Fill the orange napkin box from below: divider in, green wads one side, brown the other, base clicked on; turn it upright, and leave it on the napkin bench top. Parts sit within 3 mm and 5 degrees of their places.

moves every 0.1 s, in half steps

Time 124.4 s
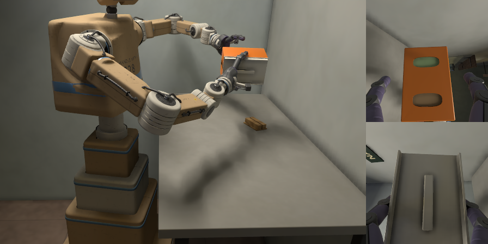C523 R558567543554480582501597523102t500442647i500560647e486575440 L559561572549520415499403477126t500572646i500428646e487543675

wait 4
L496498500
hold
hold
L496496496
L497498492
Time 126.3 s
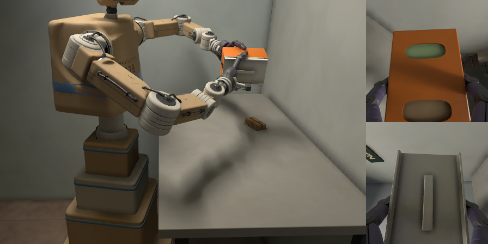C523 R558568543554480582501597523102t500441647i500560647e486575440 L558565557549520415499403477105t500560646i500438646e498542666

Lt500493503i500523502
R498496498t500516501i500469500 Lt500483503i500538500
Rt500505501i500490501 Lt500478502i500537499
R496498498t500499500i500501500 Lt500475500i500539497
R496498496t500497500i500503500 L496496498500500498500t500476500
R497500490t500495500i500504500 Lt500477500
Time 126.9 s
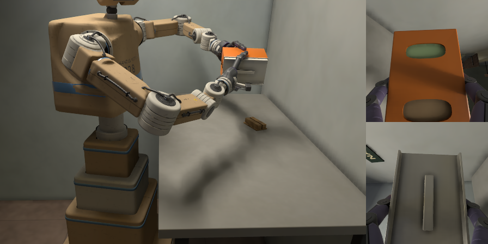C523 R558568543554480582501597523106t500440647i500563647e486575440 L558565556549520415499403476101t500559647i500441647e498542666

R498504474t500487499i500511500 Li500541497
R497508458t500490500i500511500 L498496500502500500500
R496512438i500505500 L496498498504500500500
R495516423t500499500 L492506497510504499500
R491516425498500502500e471486456 L484522495526510498500
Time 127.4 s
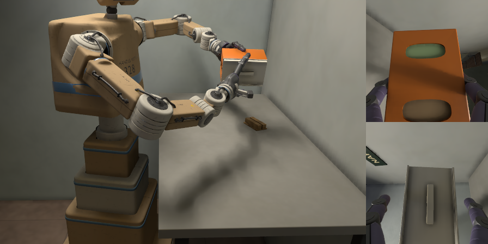C523 R558571530554480582501597523126t500428646i500572647e480575432 L557566556549523416498404472101t500559647i500440646e498541666

R485514427494502506500 L476540494542514497500
R471512426483506513500 L470550494552516496500
R455514423470510522500 L466554492559518492500e527444454
R446516418462514527500 L464558492559520490500e530440440
R440518414458516531500 L465560490559520488500
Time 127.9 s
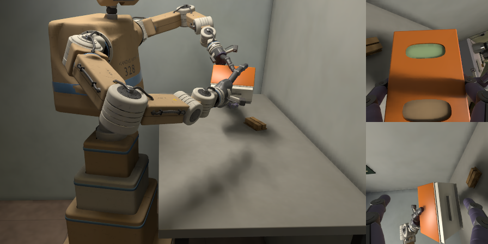C523 R549576508561505579487599504126t500428646i500572647e466562414 L550582555539559429485428432101t500559647i500440647e504529656

R438518414458516533500 L465564490559518486500
R438518414456516533500 L465564490559518484500
R438518414454514533500 L463566489559518482500
R438518414455516535500 L461564489556518480500
R440518416455516535500 L465556490547516481500
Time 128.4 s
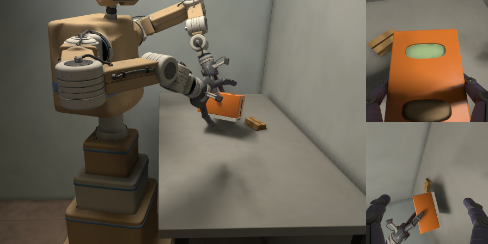C523 R532584484563553557456585470126t500428646i500572647e448546405 L540602552541584463463479410102t500559647i500441647e512518627

R442518418455516535500 L470548494535512484500
R442518418453516535500 L480540497523508490500
R443518422456516533500e523458512 L488530501512504495500
R452514437462514527500e527456516 L494514502504502498500
R463508453470512524500e527460514
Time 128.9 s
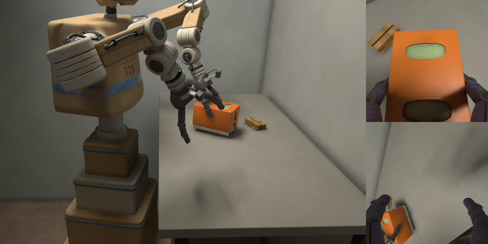C523 R517590461550584522430554452126t500428646i500572647e448536406 L536612551546586477456500410102t500559647i500441647e514519610

R476504474481506517500e523470514
R488500493489502509500e517478509
R496498502494502504500
hold
hold
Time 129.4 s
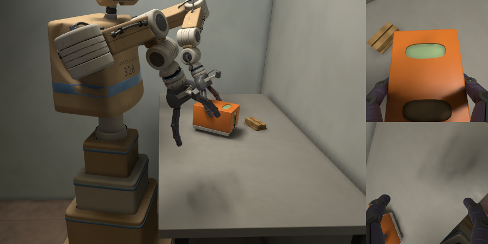C523 R514591457544589512425543450126t500428646i500572647e452531408 L536612551546586477456500410102t500559647i500441647e514519610

hold
hold
R498496506 L498494504
R499496508 L500494506
L500496506
hold
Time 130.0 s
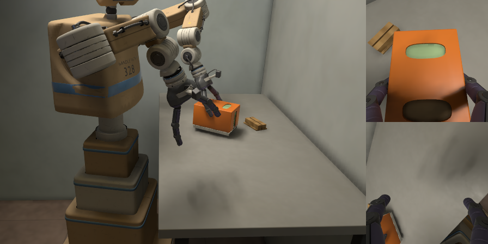C523 R514591457543589512425543450126t500428646i500572647e453531408 L537612552546586477456500410102t500559647i500441647e514519610

hold
L484498473
L475500456
L494502498e499500490
L519504547
